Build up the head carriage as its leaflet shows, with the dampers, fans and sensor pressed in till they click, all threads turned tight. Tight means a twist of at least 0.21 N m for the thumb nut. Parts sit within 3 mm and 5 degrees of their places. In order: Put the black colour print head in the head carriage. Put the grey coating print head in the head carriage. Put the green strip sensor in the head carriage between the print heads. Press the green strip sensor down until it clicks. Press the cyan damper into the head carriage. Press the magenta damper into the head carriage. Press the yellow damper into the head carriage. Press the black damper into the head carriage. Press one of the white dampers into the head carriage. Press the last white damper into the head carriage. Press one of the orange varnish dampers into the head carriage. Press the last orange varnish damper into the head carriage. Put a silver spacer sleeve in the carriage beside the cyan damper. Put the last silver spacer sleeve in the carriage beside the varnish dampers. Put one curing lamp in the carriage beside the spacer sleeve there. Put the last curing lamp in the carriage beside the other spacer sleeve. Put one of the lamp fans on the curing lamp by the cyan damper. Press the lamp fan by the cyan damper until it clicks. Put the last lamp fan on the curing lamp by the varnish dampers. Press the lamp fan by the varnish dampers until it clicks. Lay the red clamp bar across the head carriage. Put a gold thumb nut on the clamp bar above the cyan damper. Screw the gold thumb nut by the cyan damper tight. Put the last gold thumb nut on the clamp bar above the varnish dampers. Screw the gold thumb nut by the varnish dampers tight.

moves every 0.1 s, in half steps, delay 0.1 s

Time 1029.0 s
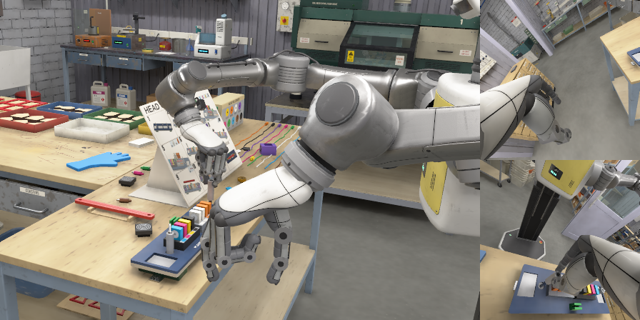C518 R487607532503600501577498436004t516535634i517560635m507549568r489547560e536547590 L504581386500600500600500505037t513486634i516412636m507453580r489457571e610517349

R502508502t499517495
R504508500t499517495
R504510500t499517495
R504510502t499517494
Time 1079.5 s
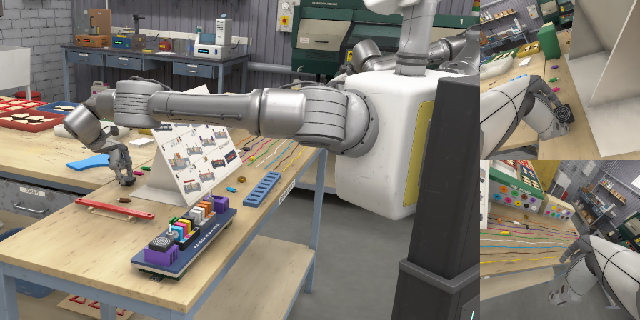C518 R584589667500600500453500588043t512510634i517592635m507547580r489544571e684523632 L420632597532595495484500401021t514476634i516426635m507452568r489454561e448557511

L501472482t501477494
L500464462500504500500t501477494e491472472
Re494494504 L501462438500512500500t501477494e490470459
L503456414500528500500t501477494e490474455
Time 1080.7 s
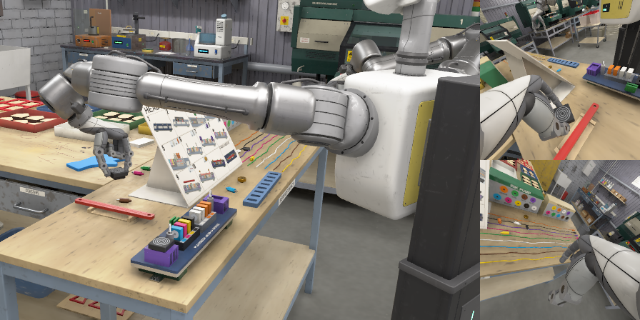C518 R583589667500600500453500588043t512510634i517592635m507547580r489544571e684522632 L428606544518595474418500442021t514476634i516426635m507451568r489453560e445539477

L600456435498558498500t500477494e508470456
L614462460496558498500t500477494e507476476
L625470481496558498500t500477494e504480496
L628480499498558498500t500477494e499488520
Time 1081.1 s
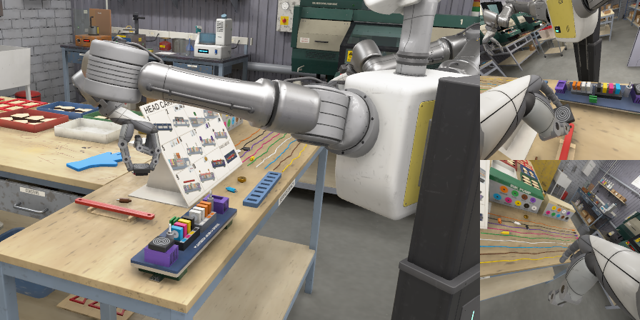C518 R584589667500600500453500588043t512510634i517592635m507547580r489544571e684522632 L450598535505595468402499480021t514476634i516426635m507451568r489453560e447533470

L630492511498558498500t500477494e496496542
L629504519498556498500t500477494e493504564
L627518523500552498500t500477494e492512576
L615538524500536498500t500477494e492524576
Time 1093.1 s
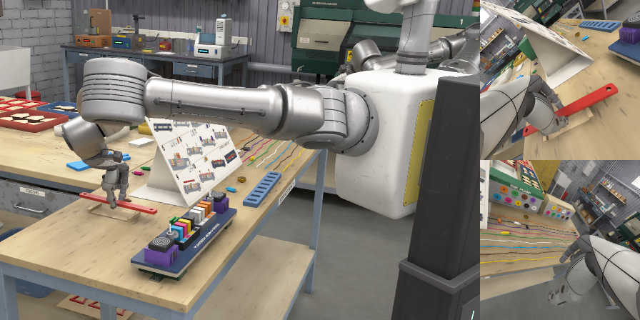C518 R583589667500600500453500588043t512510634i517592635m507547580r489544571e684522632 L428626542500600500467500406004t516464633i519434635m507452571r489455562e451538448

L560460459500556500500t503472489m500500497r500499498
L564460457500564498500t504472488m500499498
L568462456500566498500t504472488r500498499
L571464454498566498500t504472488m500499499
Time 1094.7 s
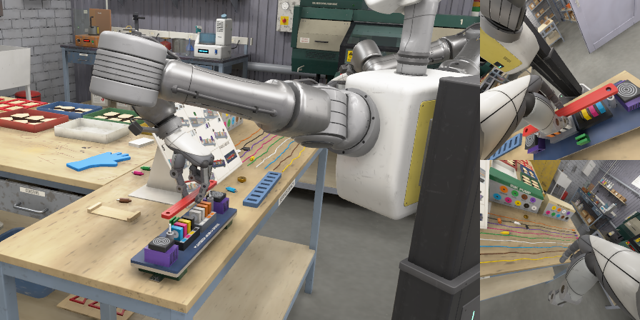C518 R584589667500600500453500588043t512510634i517592635m507547580r489544571e684522632 L477608508500600501403499526005t516464633i519434635m507451568r489453560e459528438

hold
L502498500
hold
hold
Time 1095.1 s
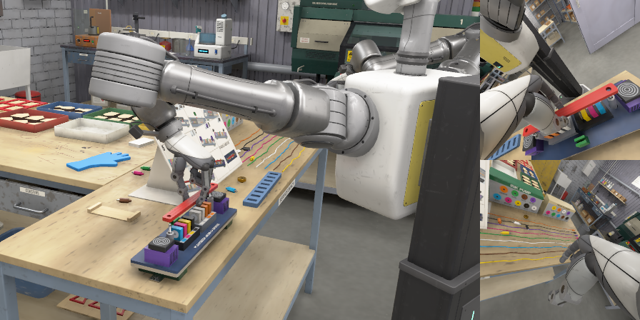C518 R584589667500600500453500588043t512510634i517592635m507547580r489544571e684522632 L477609508500600500403500526005t516464633i519434635m507451568r489453560e458528438

L500500500498496496500
L498502500498492492500
L498506500
L500508498
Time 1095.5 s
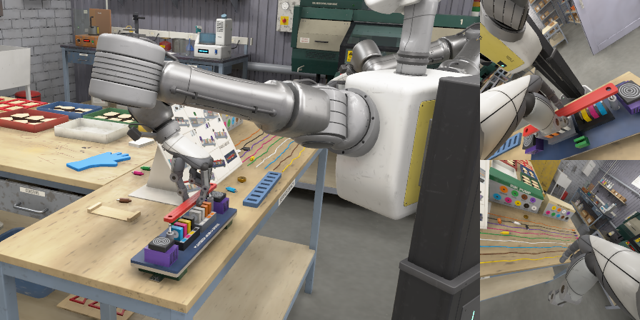C518 R583589667500600500453500588043t512510634i517592635m507547580r489544571e684522632 L477609508504600500403504522005t516464633i519434635m507451568r489453560e458529438

L502510498
L502510498
L502510498
L502510498t507472488
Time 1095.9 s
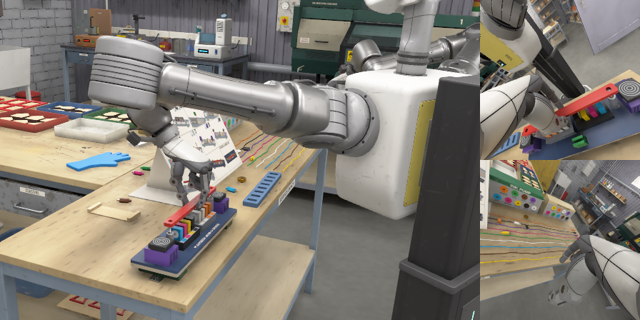C518 R584589667500600500453500588043t512510634i517592635m507547580r489544571e684522632 L477612508504600500403504522005t516464633i519434635m507451568r489453560e458530439

L502510498t507472488
L500508500t507472488
L500508500t507472488
L502510498t507472488
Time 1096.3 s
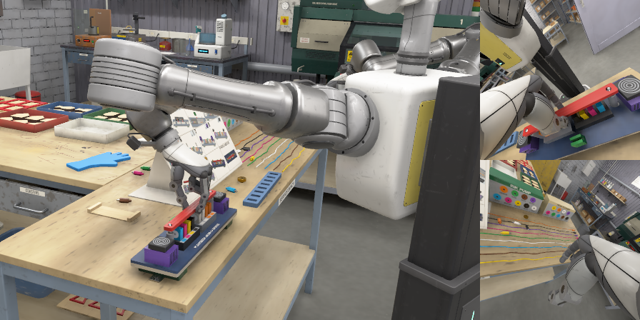C518 R584589667500600500453500588043t512510634i517592635m507547580r489544571e684522632 L477614508504600500403504522005t516464633i519434635m507451568r489453560e457531439

L502510498t507472488
L502508498t508472488
Lt508472488
Lt508472488
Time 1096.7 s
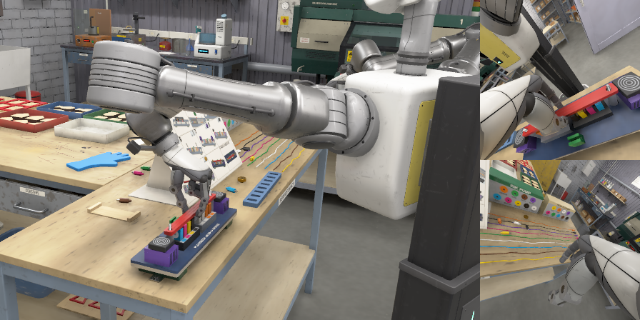C518 R584589667500600500453500588043t512510634i517592635m507547580r489544571e684522632 L477616508504600500403504522005t516464633i519434635m507451568r489453560e457532440

Lt508472489
Lt508472488
Ri500497500 L502502500t506478492i502522491
Rt501503500i500494500 L502500500t502493498i500508498
Rt501507500i500491500 L502498498t500501500i500499500
Rt502510500i500495500
Ri499495500 Li501499500
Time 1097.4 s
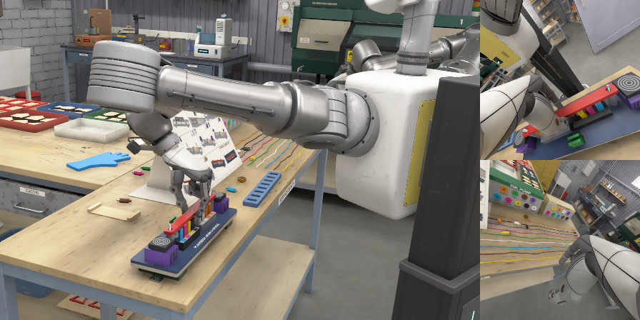C518 R584589667500600500453500588033t513516634i517584635m507547580r489544571e684522632 L477616508504600500403504522008t516466634i518432635m507451568r489453560e457532440

Rt500499500i500498500 Lt500500499
Rt500505499i501489499m500500498r500500498 L500496500t500502500i501497500
Rt500498500i500498500m500500501r500499500 L500486498t499506500i499494500m500501504r500501503
Rt501503500m500500501r500500501 L500470498t499506501i498494500m500502507r500503506
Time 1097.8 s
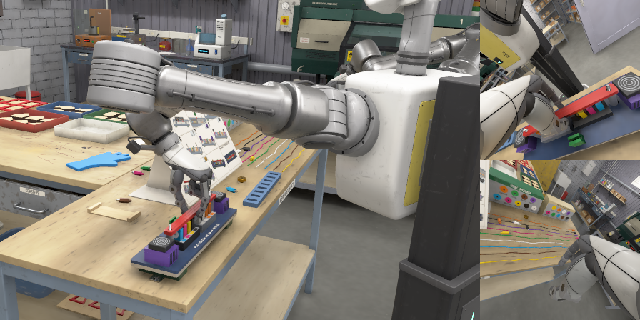C518 R584589667500600500453500588025t514520633i517577635m507547579r489544570e684522632 L477615508504600500403504522011t516468633i519430635m507451568r489453561e457531439

Rt500506500i500495500m500500501r500500501 L498450500i497497500m500502508r500503507
Rt500501500i500501500 L492432502m500501508r500502507
Ri500502500 L484410505500500502500r500501505
L476398509500500504500
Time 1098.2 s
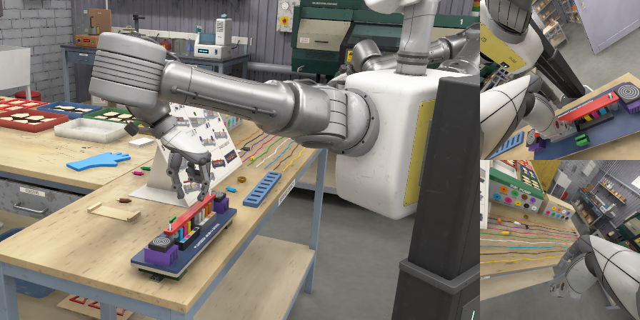C518 R584589667500600500453500588025t514522634i517579635m507547580r489544571e684522632 L475601509503600500403503522017t515473634i516426635m507454578r489457569e459527437

L469400510500500504500m499499502r500500502
L469414510500500504500
L476446507
L482474505m500500501
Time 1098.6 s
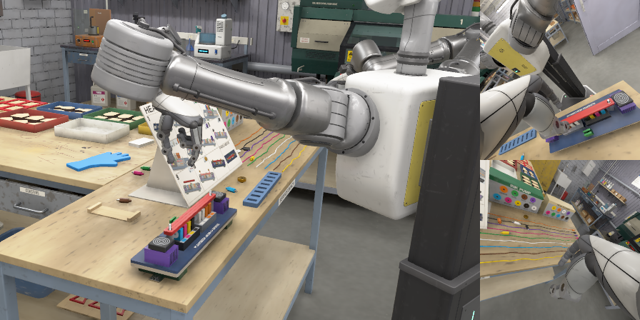C518 R584589667500600500453500588027t514521634i516581635m507547580r489544571e684522632 L469584511500600501402500522017t515473634i516426635m506453580r489457571e460524437

L490492501
L496496500
hold
hold
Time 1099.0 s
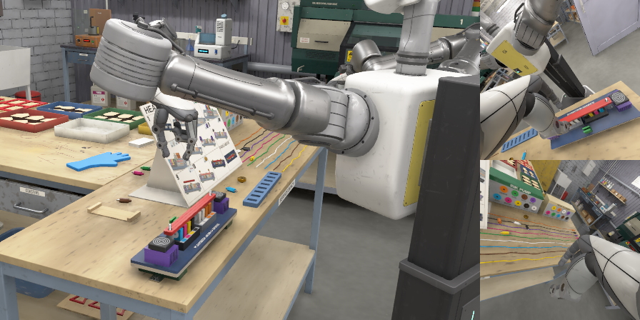C518 R584589667500600500453500588027t514521634i516581635m507547580r489544571e684522632 L467583511500600500402500522017t515473634i516426635m507453580r489457571e460524438

hold
L502500500
B499499503
B496497511
B492493522
B487490534
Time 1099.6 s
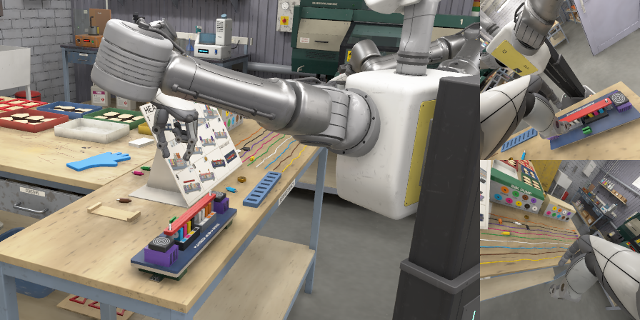C518 R581589667500600500451500587027t514521634i516581635m507547580r489544571e682522634 L468583509500600500402500520017t515473634i516426635m507453580r489457571e464524433

B484486546
B480483556
B477480564
B475478571
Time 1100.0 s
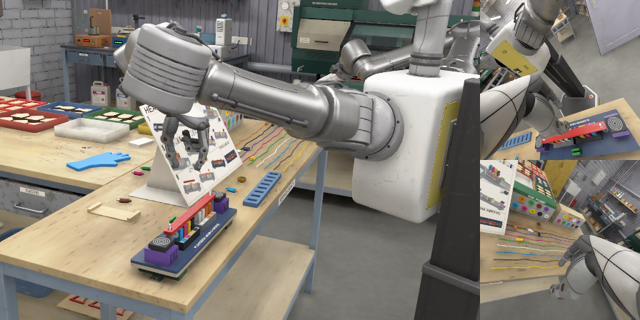C518 R568589661500600500440500580027t514521634i516581635m507547580r489544571e671522644 L478583489500600500400500506017t515473634i516426635m507453580r489457571e487524411

B474476577
B473475579
L502498500 B472474581
B472475580
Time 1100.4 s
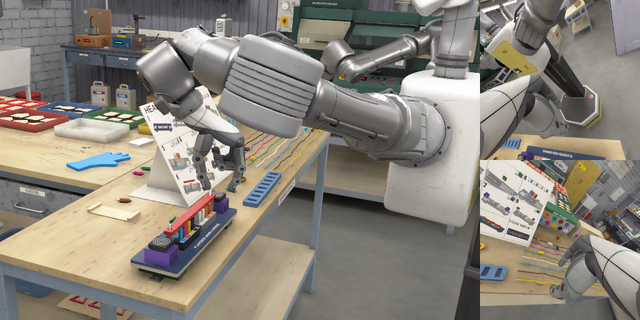C518 R549589649500600500423500564027t514521634i516581635m507547580r489544571e652522655 L499583461500600500401500484017t515473634i516426635m507453580r489457571e526524387

B473476577
B475478572
B477479566
B480482558
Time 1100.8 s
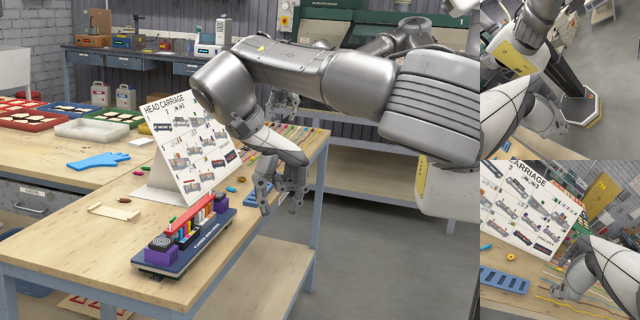C518 R533589633500600500411500546027t514521634i516581635m507547580r489544571e633522661 L526583438500600500407500462017t515473634i516426635m507453580r489457571e567524373

B483485548
B487489538
B491493526
B495496513
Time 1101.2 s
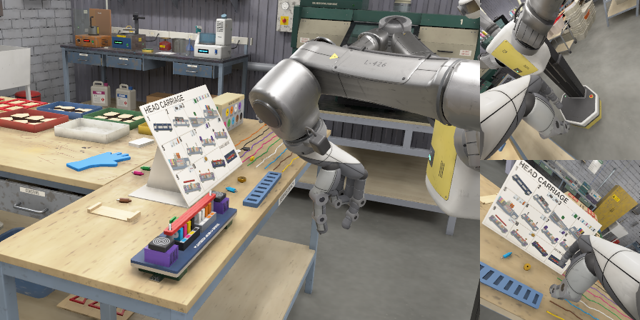C518 R525589622500600500406500534027t514521634i516581635m507547580r489544571e622522663 L544583428500600500413500451017t515473634i516426635m507453580r489457571e590524368

hold
hold
hold
hold
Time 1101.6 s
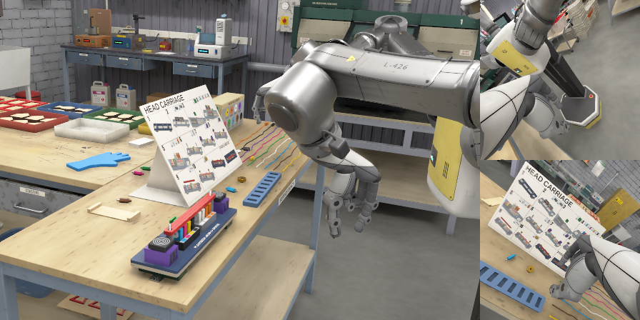C518 R524589621500600500405500533027t514521634i516581635m507547580r489544571e622522663 L546583428500600500414500449017t515473634i516426635m507453580r489457571e591524368

R502498498
R496500498
R486508495500504500500
R476528493500516500500
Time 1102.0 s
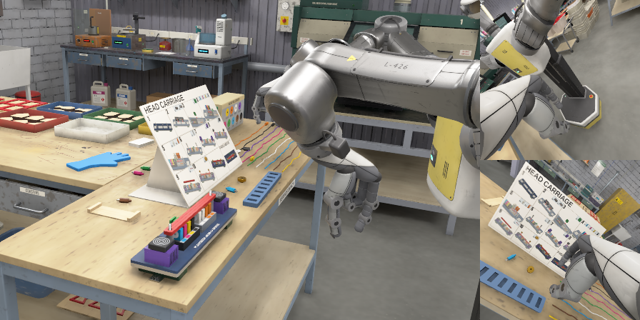C518 R524589620500600500406500533027t514521634i516581635m507547580r489544571e620522663 L546583427500600500414500449017t515473634i516426635m507453580r489457571e591524368

R468552490500528500500
R463574488500542500500
R459586486500554500500
R459594486502560502500e376540463
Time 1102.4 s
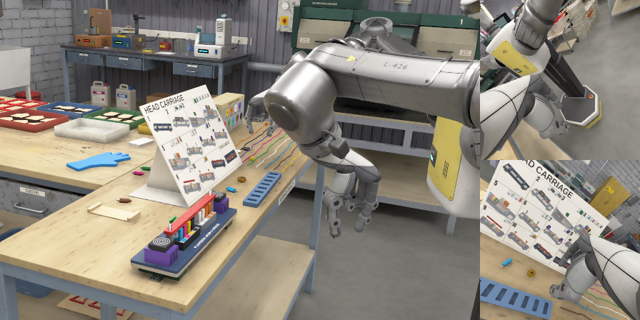C518 R516601618500600500416501554027t514521634i516581635m507547580r489544571e601527660 L546583428500600500414500449017t515473634i516426635m507453580r489457571e591524368

R463596486502558502500e380546456
R469590486502552500500e396550456
R476582491500544500500e418550460
R486564495500526500500e447540473
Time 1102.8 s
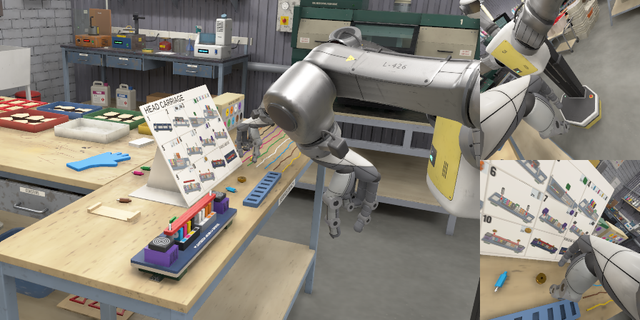C518 R508621615500600500444500583027t514521634i516581635m507547580r489544571e580536652 L546583427500600500414500449017t515473634i516426635m507453580r489457571e591524368

R494544498e471528484
R500520500
R502506500
hold
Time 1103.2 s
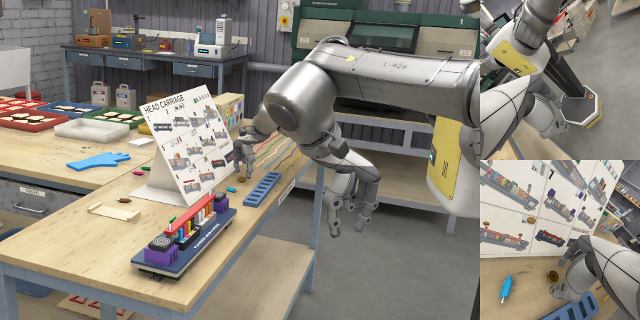C518 R507629615500600500450500587027t514521634i516581635m507547580r489544571e577540650 L546583427500600500414500449017t515473634i516426635m507453580r489457571e591524368

hold
R502510502t500501500i500499500
R502518502t501504500i500496500
R502520502
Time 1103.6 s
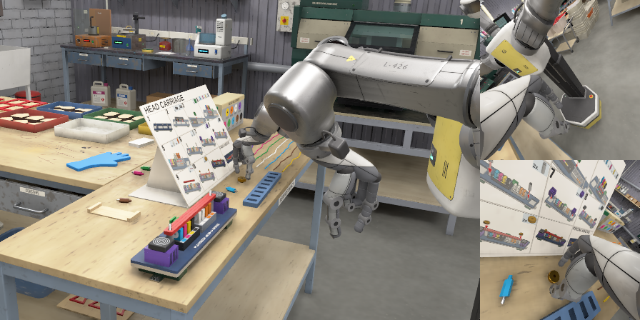C518 R507631615500600500450500587025t514522634i516580635m507547580r489544571e576541650 L546583427500600500414500449017t515473634i516426635m507453580r489457571e591524368

R502516500t501504500i500496500
Rt501503500i500496500
R504502500i500496500
Rt500503500i499496500
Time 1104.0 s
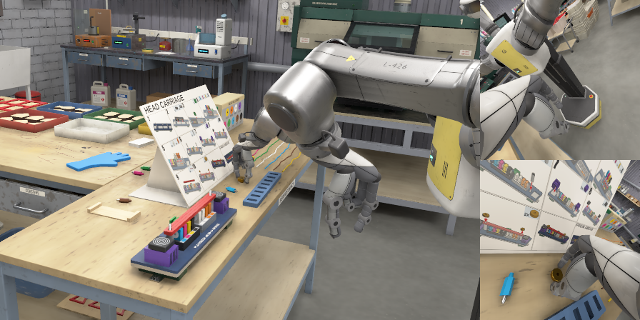C518 R507633615500600500450500587019t515526634i517575635m507547580r489544571e576543650 L546583427500600500414500449017t515473634i516426635m507453580r489457571e591524368

Ri499496500
Rt501503500i500496500
Rt500503500i500495500
Rt500503500i500495500
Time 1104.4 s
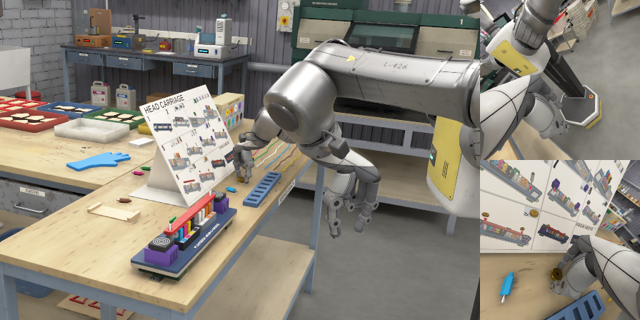C518 R507633615500600500450500587014t515529634i516571635m507547580r489544571e576543650 L546583427500600500414500449017t515473634i516426635m507453580r489457571e591524368

Rt500503501i500499500
Rt500502500i501497499
Rt500507498i501493497m500500497r500500497
Rt500509497i501489497
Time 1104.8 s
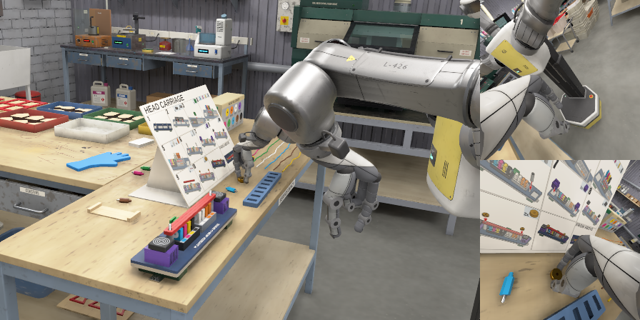C518 R507633615500600500450500587012t515529634i517569635m507547579r489544571e576543650 L546583427500600500414500449017t515473634i516426635m507453580r489457571e591524368

Rt500509497m500500496r500500497
R502496500t501511498m500500497r500500497
R500488496t501511498i502490498m500500497r500500497
R499476490t501511497m500500497r500500497
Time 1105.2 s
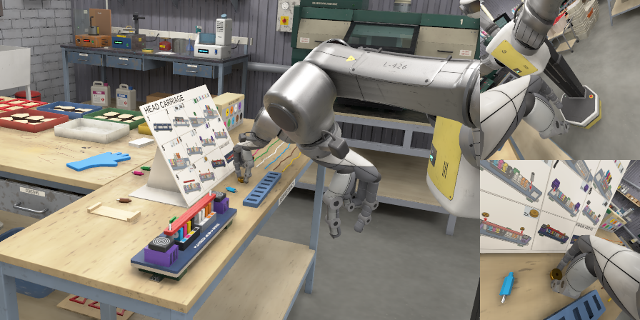C518 R507633615500600500450500587011t515530634i516569635m507547575r489544566e576542650 L546583427500600500414500449017t515473634i516426635m507453580r489457571e591524368

R493470472t501511497i502489497m500500497r500501497
R487466451500498502500t500510497m500500497r500501497
R480462427500490500500t500510498m500500497r500501497e456484460
R475458407502482500500t500510498m500500497r500501497e449480451
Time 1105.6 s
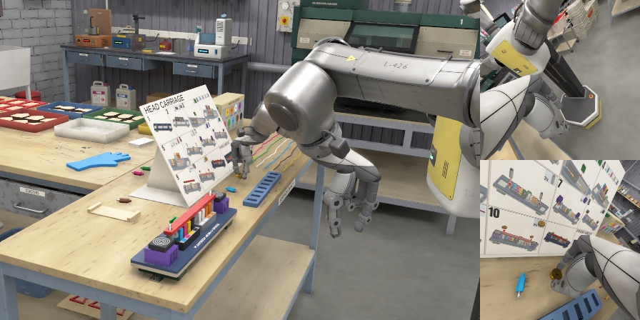C518 R504626605500600500447500585011t515530634i517568635m507547571r489545563e571540645 L546583428500600500414500449017t515473634i516426635m507453580r489457571e591524368

R472458392500474500500t501510498m500500497e449482449
R472460388500470500500t501511497m500501498r500501499e449486445
R470460386500470500500e447486439
R470462388500470500500e449488435
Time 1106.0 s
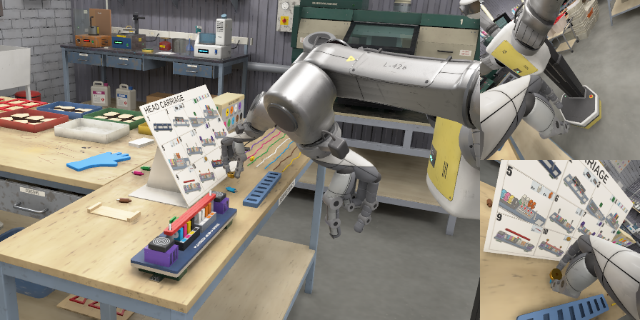C518 R497618582500600501432500573012t515530634i517568635m507548568r489546561e560536634 L546583427500600500414500449017t515473634i516426635m507453580r489457571e591524368

R468464386498468500500e453490435
R470468386498468500500e456490432
R470466386498470502500e458490428
R470468388500470502500e462492428
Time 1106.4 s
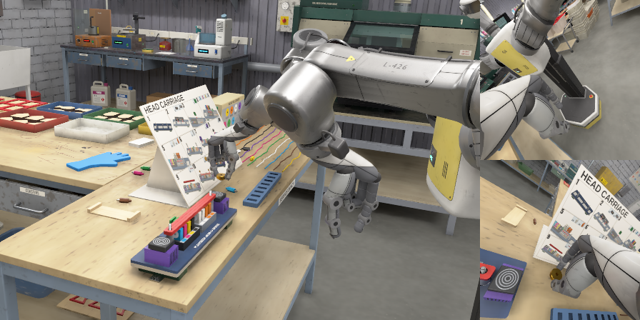C518 R490611558500600501417500556012t515530634i517568635m507548568r489546561e550533619 L546583427500600500414500449017t515473634i516426635m507453580r489457571e591524368

R470470386500468502500e464496426
R470470386498468500500e466494420
R470472386498470500500e470496420
R470474386498470502500e472500416
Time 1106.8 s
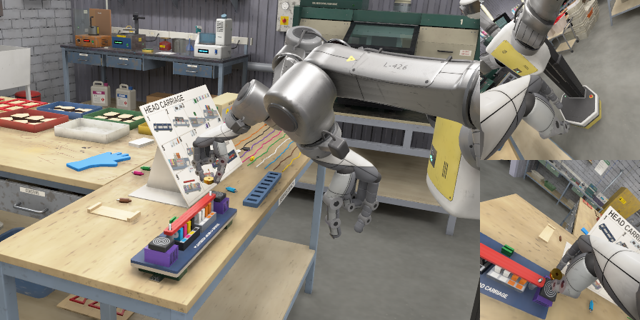C518 R483606533501600501407501536012t515530634i517568635m507548568r489546561e543531603 L546583427500600500414500449017t515473634i516426635m507453580r489457571e591524368

R468476384498468502500e476502417
R468478384498468502500e479508413
R468484384498470502500e483512411
R468488384498470502500e485516405
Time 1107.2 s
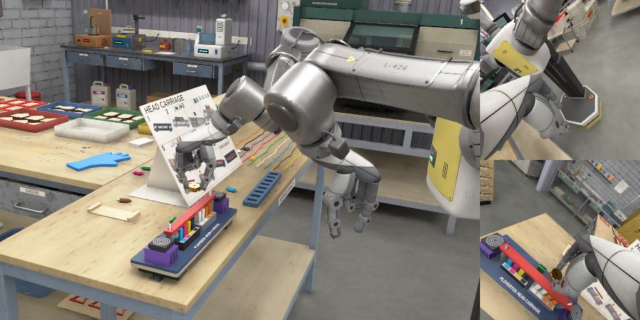C518 R475602508501600501401501514012t515530634i517568635m507548568r489546561e539532585 L546583427500600500414500449017t515473634i516426635m507453580r489457571e591524368

R470496388498476502500e489522401
R471504396498484502500e495526400
R478516421498492504500
R485524447498496504500
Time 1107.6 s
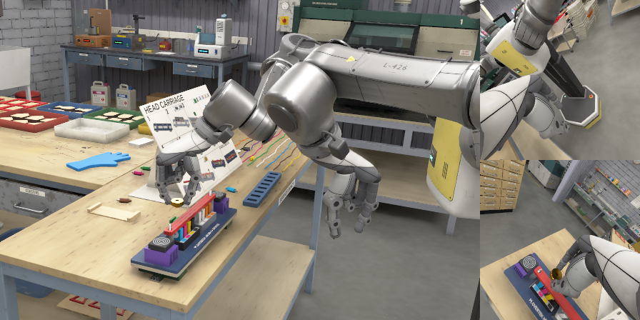C518 R469603486501600501400501501012t515530634i517568635m507548568r489546561e537536565 L546583427500600500414500449017t515473634i516426635m507453580r489457571e591524368

R491526476
R498522494
R502512504
hold
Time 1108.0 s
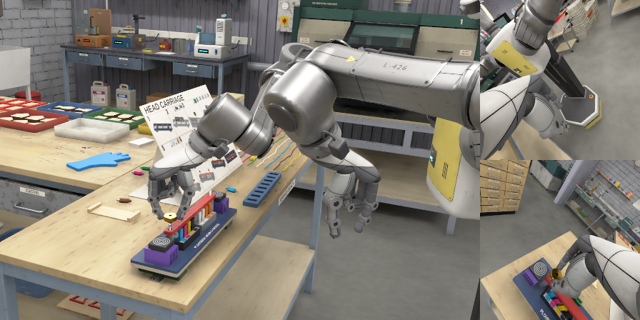C518 R468608483500600500400500500012t515530634i517568635m507548568r489546561e537540561 L546583427500600500414500449017t515473634i516426635m507453580r489457571e591524368

hold
hold
hold
hold
R502496504
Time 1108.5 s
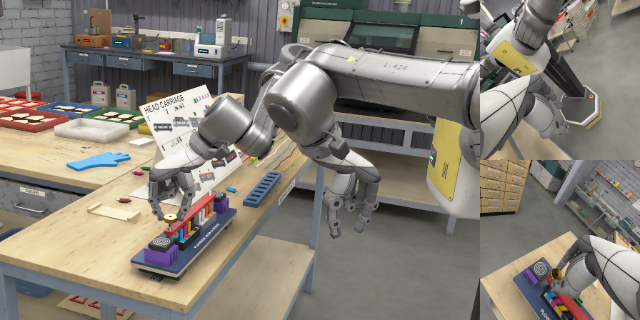C518 R468608483500600500400500500012t515530634i517568635m507548568r489546561e537540561 L546583427500600500414500449017t515473634i516426635m507453580r489457571e591524368

hold
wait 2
R502498504
R502500506
R502504506
